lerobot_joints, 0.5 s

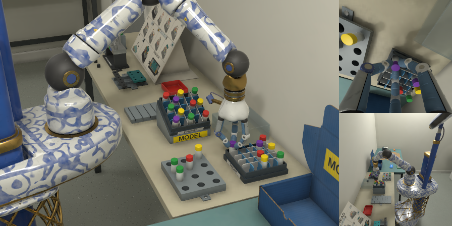R joints 7 48 -48 100 44 52 -52, 425 -315 65, 1 -1 -100, 93 -37 1, 14, tips 0 -15 146, 13 8 146, -14 8 146. Torso joints 526. Base. Camera -450 -1193 818, 52 71 -47, 80 -60 -2
{"j1.pos": 6.7, "j2.pos": 48.2, "j3.pos": -48.0, "j4.pos": 100.0, "j5.pos": 44.5, "j6.pos": 52.2, "j7.pos": -52.3, "grip.pos": 10, "thumb_x.pos": 0.0, "thumb_y.pos": -14.7, "thumb_z.pos": 146.0, "index_x.pos": 13.1, "index_y.pos": 7.5, "index_z.pos": 146.0, "middle_x.pos": -13.7, "middle_y.pos": 7.8, "middle_z.pos": 146.2, "t1.pos": 525.8, "forward.pos": 0.0, "left.pos": 0.0, "turn_left.pos": 0.0}

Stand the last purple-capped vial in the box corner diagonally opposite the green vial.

{"j1.pos": 6.7, "j2.pos": 48.1, "j3.pos": -48.0, "j4.pos": 100.0, "j5.pos": 44.5, "j6.pos": 52.2, "j7.pos": -52.3, "grip.pos": 15, "thumb_x.pos": 0.0, "thumb_y.pos": -17.8, "thumb_z.pos": 146.6, "index_x.pos": 16.7, "index_y.pos": 9.4, "index_z.pos": 146.6, "middle_x.pos": -17.5, "middle_y.pos": 9.6, "middle_z.pos": 146.6, "t1.pos": 525.8, "forward.pos": 0.0, "left.pos": -0.1, "turn_left.pos": 0.0}
